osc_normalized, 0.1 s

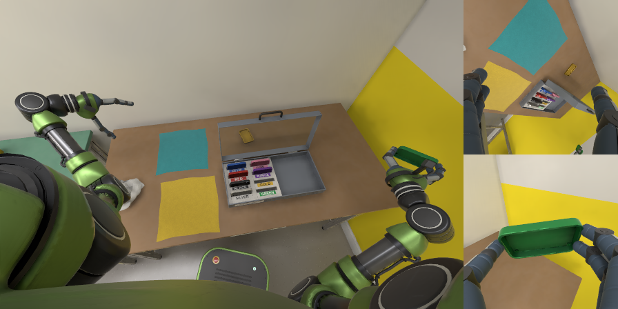R 506 -486 1239, 81 -55 -18, -54 -83 11, 91, tips 0 -55 145, 12 57 146, -12 49 147. L 525 553 1182, 30 -45 -84, 78 -39 49, 126, tips 0 75 145, 12 -74 147, -12 -74 147. Base. Camera 101 18 1749, 52 10 -85, 19 -98 0

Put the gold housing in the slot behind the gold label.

[0.000, 0.000, 0.000, 0.000, 0.000, 0.000, -0.21, 0.000, 0.000, 0.000, 0.000, 0.000, 0.000, 0.000, 0.000, 0.000, 0.000, 0.000, 0.000, 0.000, 0.000, 0.000, -1.00, 0.000, 0.000, 0.000, 0.000, 0.000, 0.000, 0.000, 0.000, 0.000, 0.003, 0.026, -0.012]
